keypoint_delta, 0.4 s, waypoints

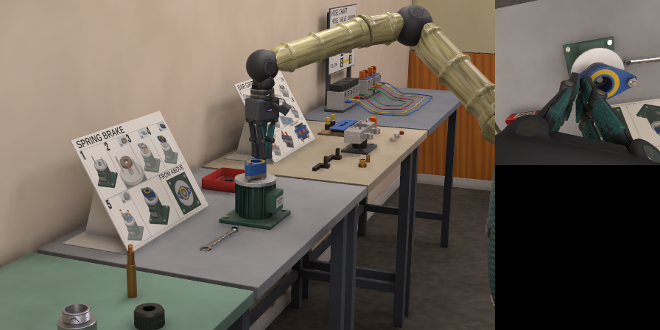R 39 503 2113, 0 100 0, -76 0 -65, 7. Camera 680, 0 25 97, 100 0 0

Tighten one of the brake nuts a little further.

R500500501506501515494500483
